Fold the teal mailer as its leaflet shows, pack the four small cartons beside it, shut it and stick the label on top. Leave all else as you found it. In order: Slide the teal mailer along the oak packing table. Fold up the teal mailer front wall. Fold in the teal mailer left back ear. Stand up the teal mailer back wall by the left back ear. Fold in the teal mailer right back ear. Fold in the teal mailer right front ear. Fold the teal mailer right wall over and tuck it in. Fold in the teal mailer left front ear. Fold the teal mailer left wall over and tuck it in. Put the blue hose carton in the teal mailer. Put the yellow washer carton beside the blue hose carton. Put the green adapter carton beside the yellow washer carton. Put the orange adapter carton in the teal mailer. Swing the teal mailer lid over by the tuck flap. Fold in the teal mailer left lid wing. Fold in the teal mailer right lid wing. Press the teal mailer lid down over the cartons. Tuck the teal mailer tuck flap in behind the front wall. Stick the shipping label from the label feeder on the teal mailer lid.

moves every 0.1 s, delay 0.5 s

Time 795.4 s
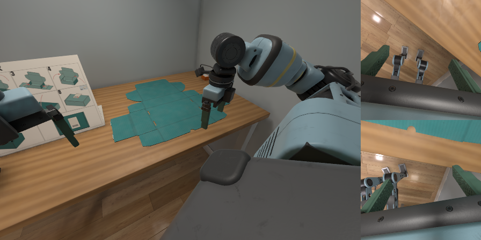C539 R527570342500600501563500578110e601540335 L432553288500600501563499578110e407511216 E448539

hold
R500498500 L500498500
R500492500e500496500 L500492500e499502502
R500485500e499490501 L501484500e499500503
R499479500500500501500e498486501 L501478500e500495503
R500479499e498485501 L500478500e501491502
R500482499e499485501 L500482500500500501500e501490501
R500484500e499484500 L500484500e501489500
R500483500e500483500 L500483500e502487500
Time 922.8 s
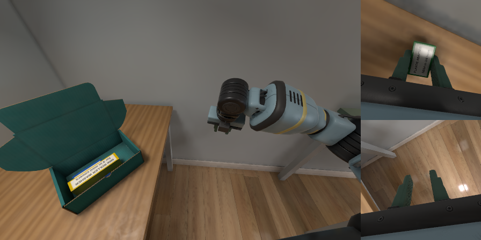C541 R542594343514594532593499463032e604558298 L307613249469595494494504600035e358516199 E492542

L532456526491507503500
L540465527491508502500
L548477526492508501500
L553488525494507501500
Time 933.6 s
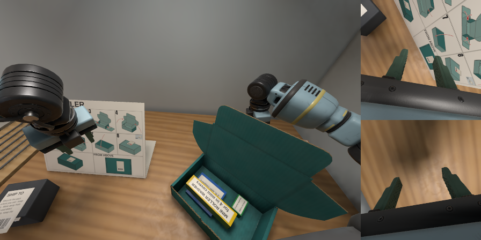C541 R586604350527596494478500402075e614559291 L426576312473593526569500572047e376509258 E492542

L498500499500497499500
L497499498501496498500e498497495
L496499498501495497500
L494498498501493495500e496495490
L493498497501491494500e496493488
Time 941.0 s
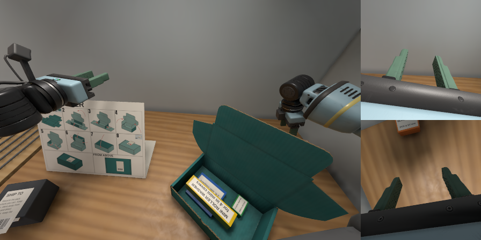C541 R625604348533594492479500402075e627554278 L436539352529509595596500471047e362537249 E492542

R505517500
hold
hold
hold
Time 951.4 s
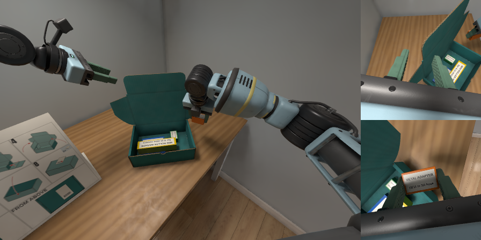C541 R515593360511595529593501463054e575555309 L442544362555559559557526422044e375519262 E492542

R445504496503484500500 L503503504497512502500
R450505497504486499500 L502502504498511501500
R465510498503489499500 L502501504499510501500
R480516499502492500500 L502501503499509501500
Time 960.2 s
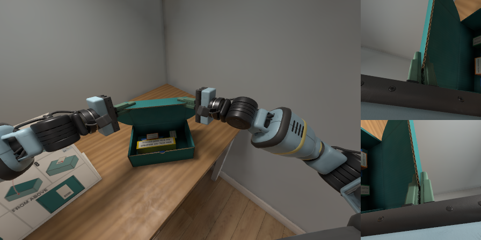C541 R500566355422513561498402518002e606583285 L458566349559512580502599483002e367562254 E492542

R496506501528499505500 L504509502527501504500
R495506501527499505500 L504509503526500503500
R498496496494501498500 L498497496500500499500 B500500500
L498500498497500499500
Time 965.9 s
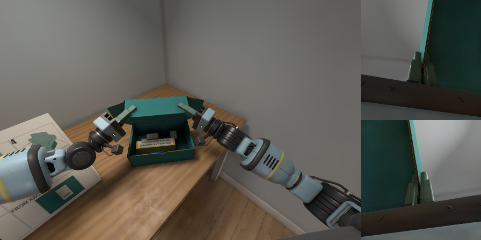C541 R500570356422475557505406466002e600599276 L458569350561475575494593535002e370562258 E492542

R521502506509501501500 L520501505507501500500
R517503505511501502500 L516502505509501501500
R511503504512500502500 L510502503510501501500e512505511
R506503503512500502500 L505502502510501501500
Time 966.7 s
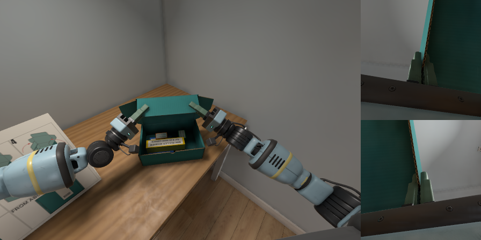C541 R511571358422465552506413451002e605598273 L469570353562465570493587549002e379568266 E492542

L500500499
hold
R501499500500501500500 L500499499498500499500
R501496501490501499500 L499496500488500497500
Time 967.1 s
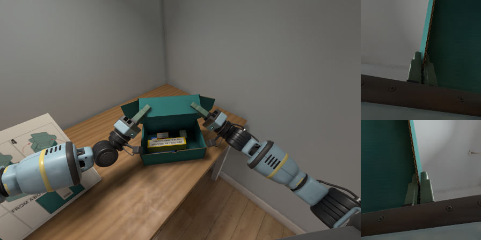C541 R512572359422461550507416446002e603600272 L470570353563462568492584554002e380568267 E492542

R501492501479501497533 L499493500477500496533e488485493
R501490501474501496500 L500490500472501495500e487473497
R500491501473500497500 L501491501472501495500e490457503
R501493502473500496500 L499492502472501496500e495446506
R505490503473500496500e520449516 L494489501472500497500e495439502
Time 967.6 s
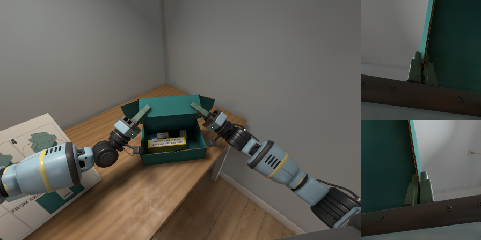C541 R512572359422463551506415448002e605598273 L470570353563464569492585552002e379568266 E492542

R509491501472500495500e518447514 L491491499471500497500
R510489497474500495500 L489490496474500497500
R511488495478500496500 L486490493478500497500
R510489494480500497500 L484491491479500497500
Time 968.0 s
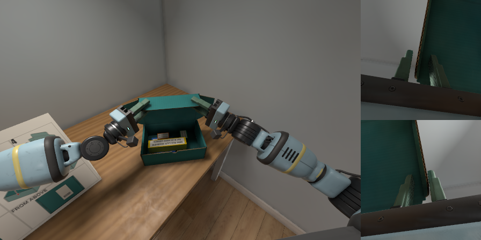C541 R512568359422488561503401484035e615582279 L470566353562489578499599515035e375551267 E492542

R510490494480500497508 L484491492480500497508
R512498502479499496500 L482498500479500498500
R514509514477499496500 L481509509476500498500
R515515521473500495500 L479515516473500498500
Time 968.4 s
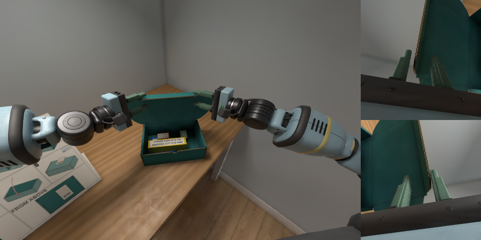C541 R516563359422516560498403523035e621561282 L466562352562517576503597476035e374527264 E492542

R517516523471500494500 L477516517471500498500e511500513
R518514522471501494500 L476516516470500499500e510509517
R519515521471502493500 L475516515470499499500e511517522
R519515521471502492500 L477515514470498500500e515520525
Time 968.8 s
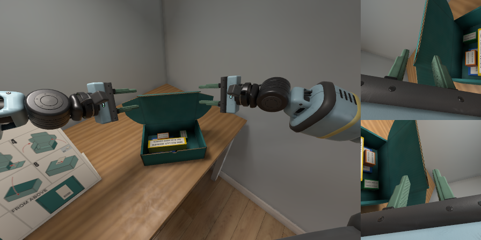C541 R520560358423534553494412548043e623553283 L460560350564535569506587451043e376512260 E492542

R519514521473503492500 L477515514471497501500e519523527
R516512517477503492500 L481512512476497501500e520523526
R513508513482503493500 L485509508481498501500e520519521
R508505507490502496500 L491505504489499501500
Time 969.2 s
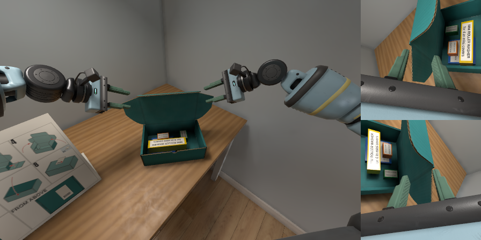C541 R527567367426558534489440579043e616550290 L450566357564559549508559420043e381511265 E492542

R504502503497501498500
hold
hold
L499500500
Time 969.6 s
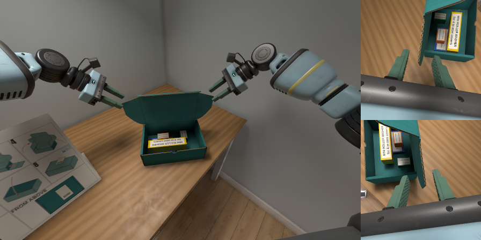C541 R535572374433573509488477596043e602546300 L441572363563574524511522403043e389520275 E492542

hold
L499500500
R501500499
hold
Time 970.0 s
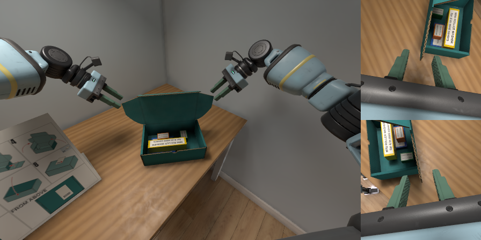C541 R537573376435576503488486598043e596544303 L439573364562577517512512401043e392523279 E492542

hold
hold
R489514499498500500500 L511513501498500500500e502511505
R479526498497499499460 L521526502497499500460
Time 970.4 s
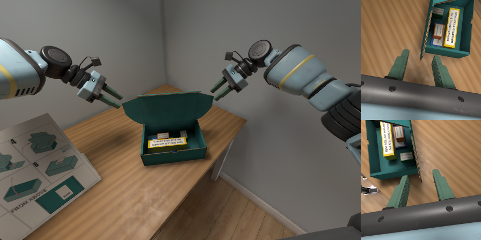C541 R537573376436576503488486598043e597544303 L438573364562577517512512401043e392523279 E492542

R475531498497499499460 L525532503496499500460e508525510
R479524499497500499460 L522524503497500500467e508525509
R488516498498500499472 L512516501e504518504
R496506499500501500500 L504507499499499500500
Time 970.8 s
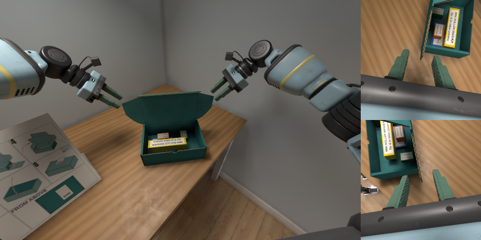C541 R537573376436576503489486598043e597544303 L438573364562577517512512401043e392523279 E492542

R499501499500506501500 L502505497499494499500
R499501497500512502500 L502505496499488499500
R499502494501520502500 L504505493499480498500
R498502491501526503500 L505505491499473498500
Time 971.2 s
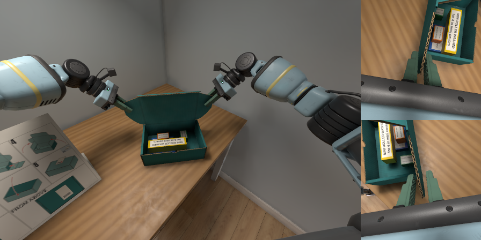C541 R528585376436577499488491599013e591549305 L448584365561578514513507401005e395533283 E492542

R497502490500529503500e534495482 L506505490499470498500e489468484
R496502490500529503500 L507505491498470498500e503458489
R495502492500523503500 L506505493498477498500e512461495
R495502495500514502500 L505505496497486499500e516471500
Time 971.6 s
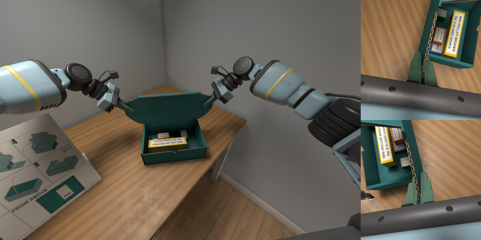C541 R527586375437577504497492600002e594550304 L448585365561577520522508403002e392533281 E492542

R495501497500509501500 L504504498497490500500e517477502
R495502497500509501500 L504504497497491500500
R495502497500509502500 L504504497497491500500
R495502497500508501500 L503504497497490500500e522480503
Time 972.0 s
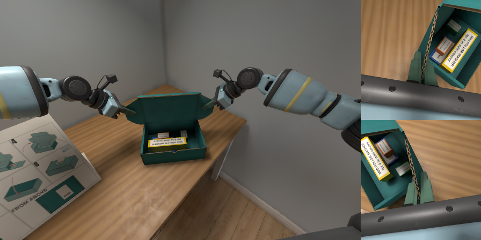C541 R527586371442575533542493590002e610548295 L450585361548574547564508423002e387516273 E492542

R495502497500508501500 L503504497497490500500e515488502
R494502496501508501500e500507500 L503505496497491500500e507495501
R494502496501508502500e499510500 L503505496498491500500e503500501
R493502497501508502500e498509501 L504505496498490500500e499503502
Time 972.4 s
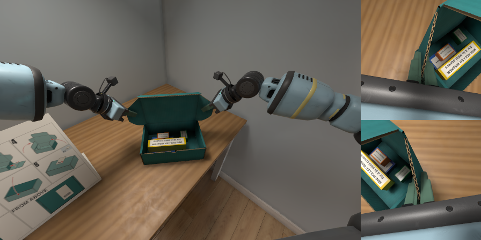C541 R526587370448574542557494582002e611547295 L451585360541573554575506434002e395506273 E492542

R493502497501508502500e497509501 L504505495498490499500e496506502
R493502497501508502500e497510501 L504506495498491499500
R494502497501507502500e496510502 L505505495498492499500
R493502496501507502500e496510502 L505505495498492499500
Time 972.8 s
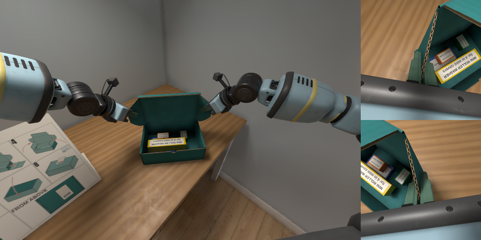C541 R526586368454574549568494573002e611548294 L452585359534573559584506445002e401500274 E492542

R492502495501510502500e493513503 L506506495498489499500e499510505
R490503493502518503500e486517506 L509507494499481499500e499520511
R488504491503525504500e480517510 L511507493501474498500e503527517
R487505491504526505500e475515512 L512508492503473497500e516521519
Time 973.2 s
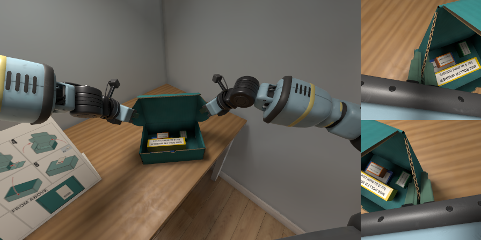C541 R525587367460573556578495562002e610551295 L453586358525572565591505459002e397504274 E492542

R487506491505524506500e474515511 L511509492504475497500e524513519
R489508489507518506500e479516507 L510511491506481497500e524511516
R491511488509512506500e487517502 L508513489508487498500
R493515486511504505500 L506516487510494500500
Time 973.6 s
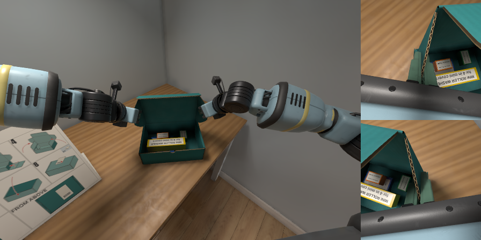C541 R524587366470570565589495546002e608556296 L455586357513570571597505477002e396510276 E492542

R495518485512499504500 L505519486511499502500
R496521485513497504500e504513493 L504522486512502503500e505529509
R496524485512496504500e506522488 L504523487512502503500e502537509
R495525488511496504500e505526486 L504523489511502503500e502540507
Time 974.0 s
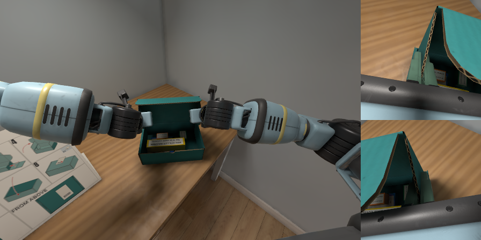C541 R521588362493561579600500508002e598562300 L459587354488561578599499516002e404517283 E492542

R495525490509496504500 L504522491510502504500e503537505
R495523492506495503500 L504519494507502504500e504530503
R495520494503495502500 L504515496504501503500e502522501
L503510498
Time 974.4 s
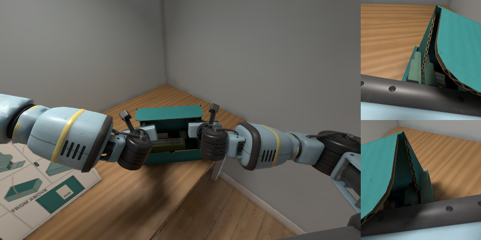C541 R521593357497538592600504502003e598569298 L460593349483540590597494522003e408526288 E492542

hold
L503505501
hold
R494510498495495501520
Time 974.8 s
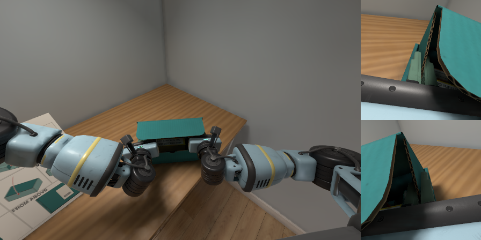C541 R521599354496515599600506503003e599580293 L461600345483518597598491519003e409545290 E492542

hold
hold
L501504500496501502500
R500500500
R500500498
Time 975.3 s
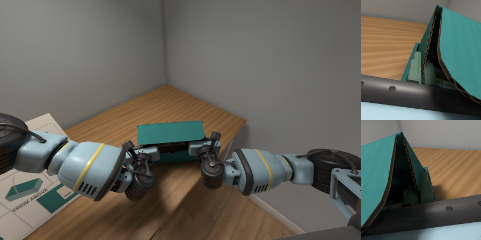C541 R521601354496513599600506503002e598581293 L461601345482516597598491519003e409547291 E492542

R501499493
R502497481
R503495471
R504494467e504505495
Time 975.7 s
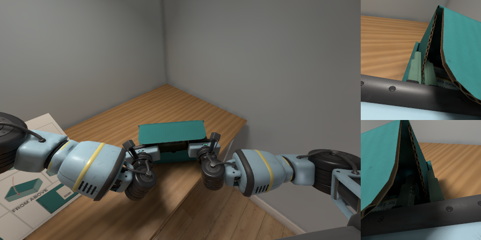C541 R520603353492517598600507507023e599581292 L461601345483517597598492519002e409546290 E492542

R506493467500500500477e504503496
R512491469499500501500e511500493
R520489476498499502500e521494489
R531487497497498502500e535480485
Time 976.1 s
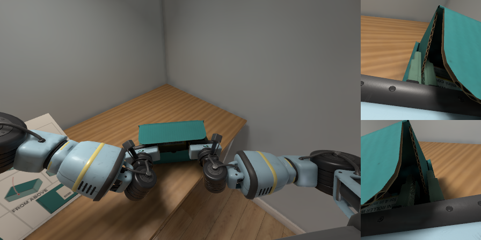C541 R520602347491518598599507507023e601582290 L462601345483517597598492518002e409546290 E492542

R535487517493498502500
R525490524485497501500e532471486
R511494521477495500500e520473494
R502496519474495500500e510472503
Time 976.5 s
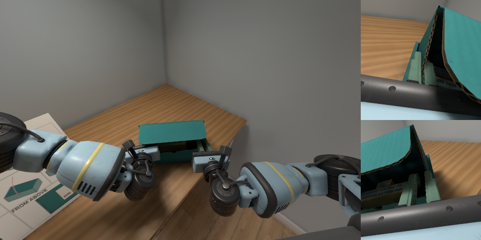C541 R524598333491518598599508508001e606581287 L462601345484517597598492518002e409546290 E492542

R498495518474495500500e503473508
R495495518474495501500e497474512
R492495518473494501500e490482515
R489494517472493501500e483490518
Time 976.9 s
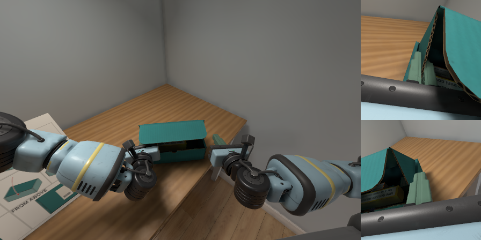C541 R535593337487530595599511510000e618572282 L462601344484517597598492518002e409546290 E492542

R486494516470493501500e476491522
R483493515469493501500
R479493513469492502500
R477494511469492502500
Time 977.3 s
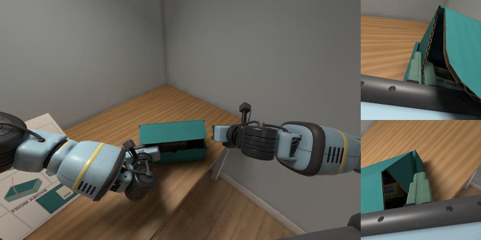C541 R535591345479562576598518512000e620560285 L462601344484517597598492518002e409546290 E492542

R471495510473493501500
R463496510478494501500
R453500507487497500500
R445504505496499498500
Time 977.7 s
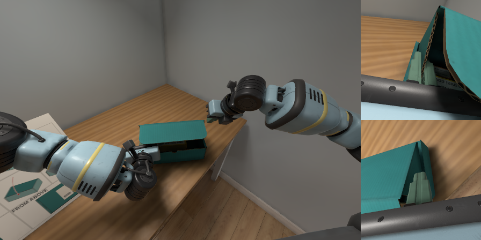C541 R529587353471587540596526513000e610556294 L462601345484517597598492518002e409546290 E492542

R446508502501500497500e451493509
R453509500502500497500
R470514498502501498500
R486520494
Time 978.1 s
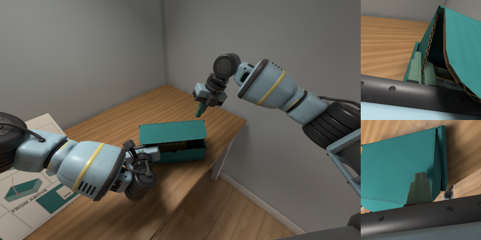C541 R513585357465593496593536511000e582552308 L462601344484517597598492518002e409546290 E492542

R497518495
R500508498
hold
hold
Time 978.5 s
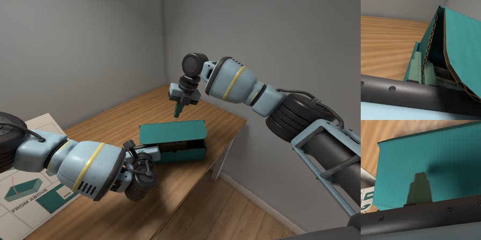C541 R491588358468595495594532512000e564551310 L462601345484517597598493518002e409546290 E492542

L499503501496499500520
Le497501499
hold
Le495503498
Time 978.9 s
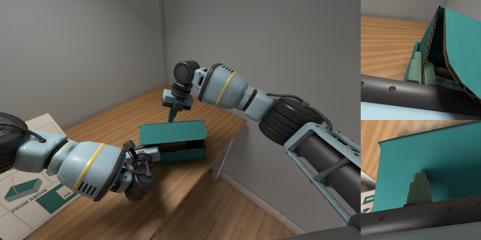C541 R489592356468595496594532512000e564553310 L462601345484517597598492518002e409546290 E492542

L500499500
L500500497
L501499491e496505498
L503496481e497506498
